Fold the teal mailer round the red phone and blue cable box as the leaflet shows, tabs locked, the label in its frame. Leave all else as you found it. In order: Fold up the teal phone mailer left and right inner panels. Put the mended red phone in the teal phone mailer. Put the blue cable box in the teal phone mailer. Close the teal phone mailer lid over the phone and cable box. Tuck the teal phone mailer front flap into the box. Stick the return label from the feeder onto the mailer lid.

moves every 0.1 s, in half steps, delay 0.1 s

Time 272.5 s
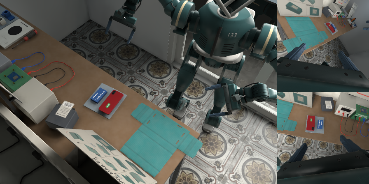C555 R467730494459579454409471530110e508703591 L574744405418555513492465593110e684749411

hold
B502502494
B507506479
B513512461
B517515450
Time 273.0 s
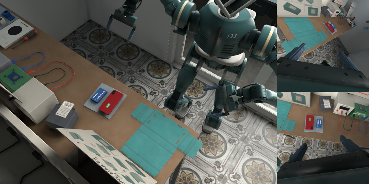C555 R467730498457579455411471534110e511703592 L570744404418555517496465594110e682749407

B518516448
B516514454
B511509468
hold
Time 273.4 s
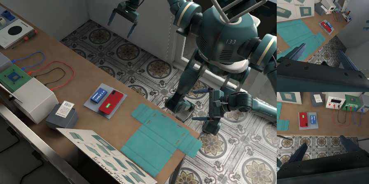C555 R468730509451579462417471547110e526703596 L556744401422555529510465593110e667749388

hold
hold
hold
hold
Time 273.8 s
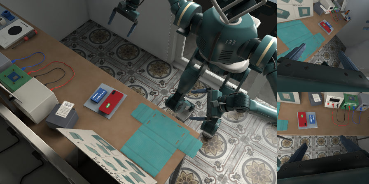C555 R468730510451579463417471547110e528703596 L555744402422555530511465593110e664749385

hold
R500498500 L500498500
R500488500e500488500 L500488500e500488500
R500472500e500470500 L500472500e500472500
R500460500e500460500 L500460500e500460500
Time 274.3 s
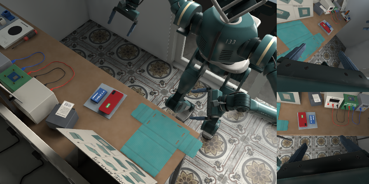C555 R468728510451579463417471547110e527702596 L555742402422555530510465593110e664748385

R500458500e500460500 L500458500e500458500
R500462500e500460500 L500462500e500460500
R500476500e502472501 L500478500e502474501
hold
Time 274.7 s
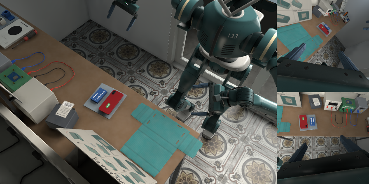C555 R468719510451579463417471547110e527693596 L555733402422555530511465593110e664739385

L500500500
hold
hold
hold
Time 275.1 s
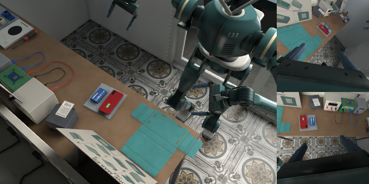C555 R468719510451579463417471547110e528692596 L555733402422555530511465593110e664738385

R521538468486498478460 L511526517529494500460
R542574437469498456460 L519552532560488499460
R549578427465500448460 L521554526568482499460
R551570431463504447460 L519542518565478500460
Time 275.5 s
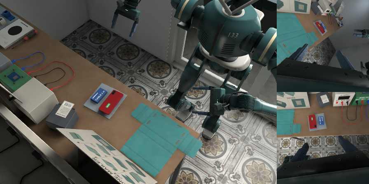C555 R474729501469581450413497549095e524695596 L558740406420545539505439579090e670743388

R550562432462510446460 L517534507565472500460
R547552437464514445463 L512530493563468499468
R540544440466520446500 L508526481559464498500
R533536443466524446500 L506522473557462497500
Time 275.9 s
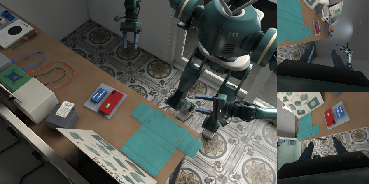C555 R485743486496571430427546550059e519699594 L561748406411526537491409541054e682748396

R523530448469528448500 L504520464556460499500
R514526450472532448500 L503520456556456499500
R507522454476534450500 L500522452552456498500
R499520458478534454500 L500522452547458498500
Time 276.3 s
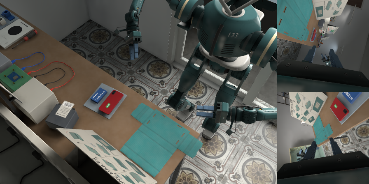C555 R489750474504553415464580548045e513702591 L562752397402515516484401494045e689747401

R495516468483528465500 L501516460537466498500
R493512478489520476500 L502510472526478501500e497430469
R494510484493516481500 L504510476519482501500e491442474
R493508486493516481500 L505512474520480499500e492460483
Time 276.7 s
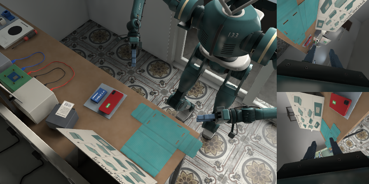C555 R488753468499543410495590543045e508705587 L562755389401513497489407466045e690735396

R493508486492516483500 L504514476521480497500e493474488
R491512482493520478500 L503516473523478498500
R486518474491526470500 L503520466530472498500
R482522469491532467500 L504526462537466498500
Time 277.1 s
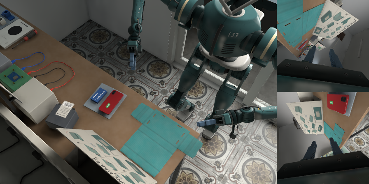C555 R487756464492538408517592536045e504706584 L563759383403515482496414449045e689729393

R480524465489538462500 L506530458542460499500
R478532464489544455500 L510536456547454498500
R477536466491546453500 L508540462550454497500
R481542463493548452500 L507544471553452497500
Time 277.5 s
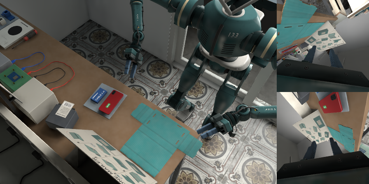C555 R482762456475535410554583518045e496710576 L565766374413526459516436425045e685729391

R487542462495548453500 L508544481554452495500
R496544463496548452500e479582445 L507542493552454494500e459506482
R504542464499548451500 L506540506552454494500e453504481
R517542463502546451500 L506540521553454489500
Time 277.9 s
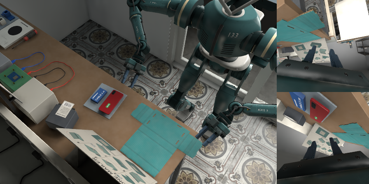C555 R480772448458545421581557489045e491729566 L566775371431549446544469416045e677731387

R532540466504546450500 L504534537553456485500
R544538469509546451500 L505530554553458482500
R561532473512544450500 L508520570553460478500
R578526477515540448500 L512512583552464472500
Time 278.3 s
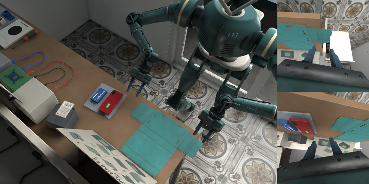C555 R488780440454565440588525460045e490746548 L567783380456576453569495428045e664733384

R592518484523538448500 L511504560533476479500e448494492
R602512491526534450500 L504502522513492492500e481494497
R575506495518522466500
R527502499508508488500
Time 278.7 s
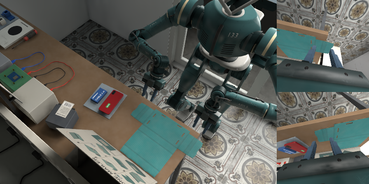C555 R509783437470588462579501439045e494758524 L569784390471589465578500438045e654733382

hold
hold
R481518478 L482514476
R464534457501500498500 L464530452501500498500
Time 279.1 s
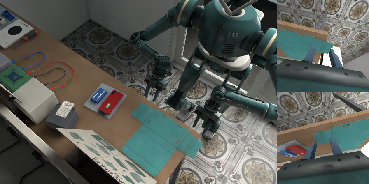C555 R510784436472589465578500437045e495759521 L569784390471589465578500437045e654733382

R458540451 L459536446
R462538453 L462534448
R469536460500500500500 L467532456500500500500
R473536468 L474532463
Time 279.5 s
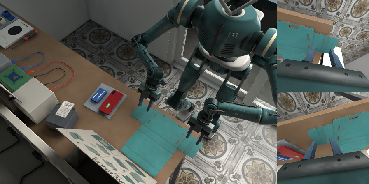C555 R502793426472590466578500437045e496760516 L560792378473590466578500438045e649736382

R482532481 L483530479500502500500
R489528491 L491528489
R498518496 L498516496
R503512502 L503510502e501496498
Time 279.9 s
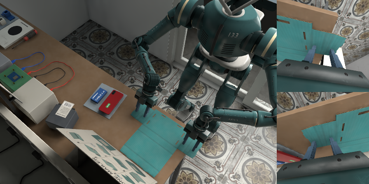C555 R498799422472590466578500437045e498761514 L557797374472590466578500437045e646738383

R513512516e498500513 L513510516
R525512531e496502524 L527510532
R534512539 L534510539
R533512541 L534510539
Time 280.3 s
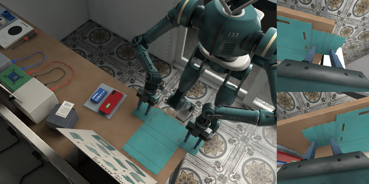C555 R501799426471589465578501438045e497761516 L560797378471589465578500437045e648737383

R531512540 L532510538
R531512540 L532508538502498497500
R534514539 L534508539
R531514537 L531508537502500497500
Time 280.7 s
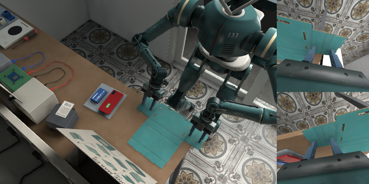C555 R508798434471589464578501438045e497763522 L566797386471589465578501438045e653739384

R521514526 L519508525
L508508510
hold
hold
R502498504499502497497 L503494502499500502497
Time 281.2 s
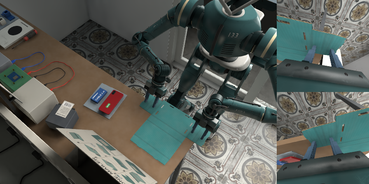C555 R510798437471589464578500438045e498763525 L569797389472589465578500438045e655739384

R502484504493502500500 L503480502496498507500
R505480511479508498500 L509478508494492520500
R513486521471512497500 L518488517494488530500
R516494527463514497500 L524496521496484536500
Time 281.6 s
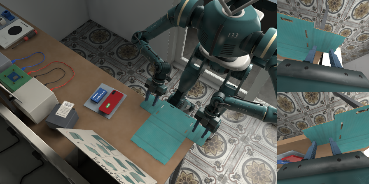C555 R511796438470586459576495435042e498763529 L570794390466586462580505440042e658739384

R516498530462516496500 L526496522496482538500e559512520
R516496530462516496500 L528496523496484538500
R516496530462516496500 L528498523496484538500
R518498531462516496500e524496572 L528498523495482540500
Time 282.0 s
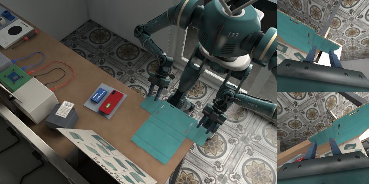C555 R514795445466572440568474431042e501764546 L576793395449573454582526449042e671742389

R516496530462516496500 L529494522493482539500
R514498529462516496500 L527496520493484539500
R511500527460516495500 L525498517493484539500
R507504522460516495500 L520502513495482540500
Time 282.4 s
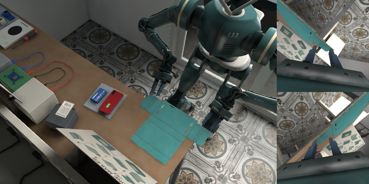C555 R518794452460553425558452434042e508764561 L582793400437553444577548459042e682748396

R503508517462516496500e547514538 L514506507495482540500
R498510511461518498500e550522526 L509510501493482539500e498534521
R494514506461518498500e554528517 L507514497492482541500e489538519
R493516503461516498500e553530507 L505516496492482541500
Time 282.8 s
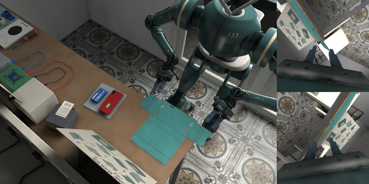C555 R519796455451531418548432445042e519767570 L586794402432531433565568466042e684754402

R493516503461516498500e547530498 L503516495493484539500
R492516502463516497500e539528488 L500514493496484536500
R488514497468514498500 L498512489496486531500
R482508483479508498500 L489508481497492519500
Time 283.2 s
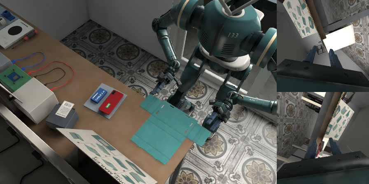C555 R518799456442507419541417462042e529773570 L587798401436507424546583469042e681763407

R477502473491504499500 L480504472498496506500
R473500468 L474502466
R475498469500500500460 L476500467500500500460
R484496480500500500460 L484496480500500500460
